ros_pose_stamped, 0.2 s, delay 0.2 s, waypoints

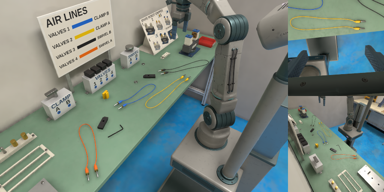R 427 -235 374, 0 0 -100, 0 -100 0, 110. Base. Camera -27 690 810, 45 -60 -66, -80 -60 0
pose: {position: {x: 0.4272, y: -0.2353, z: 0.3742}, orientation: {x: -1.000, y: 0.000, z: 0.000, w: 0.000}}
gripper: {position: 0.1100}
base: {forward: 0.0000, left: 0.0000, turn_left: 0.000}

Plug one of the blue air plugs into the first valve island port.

pose: {position: {x: 0.4259, y: -0.2352, z: 0.3747}, orientation: {x: -1.000, y: 0.000, z: 0.000, w: 0.000}}
base: {forward: 0.0380, left: 0.0004, turn_left: 0.022}
